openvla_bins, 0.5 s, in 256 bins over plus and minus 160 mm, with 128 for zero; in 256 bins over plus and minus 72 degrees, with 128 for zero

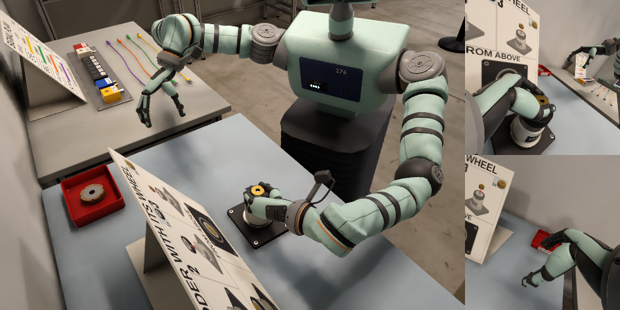R -159 -89 794, 23 92 31, -89 33 -31, 70, tips 13 -2 105, 18 81 106, 4 81 106. L 50 72 714, -17 -34 93, 98 -18 12, 4, tips 18 -27 104, 14 -49 104, 6 -38 49. Base. Camera 619, -6 -75 -65

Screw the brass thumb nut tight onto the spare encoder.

128 128 128 128 128 128 222 128 128 128 128 128 128 128 128 128 130 127 112 120 129 127 68 125 141 129 127 113 129 128 129 133 128 128 128
